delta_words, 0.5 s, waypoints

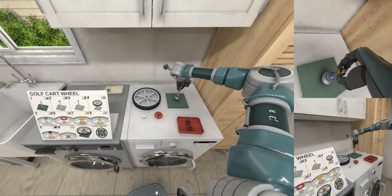R 241 462 560, 2 100 2, 76 -3 65, 13, tips 15 33 124, 24 61 125, 6 61 125, -10 43 56, -22 42 51. Base. Camera 1451, 0 71 71, 100 0 0

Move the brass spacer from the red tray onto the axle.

R right 1 down 34 close 13t501508498i499496499m500497499r500500500l501500500 B500500500
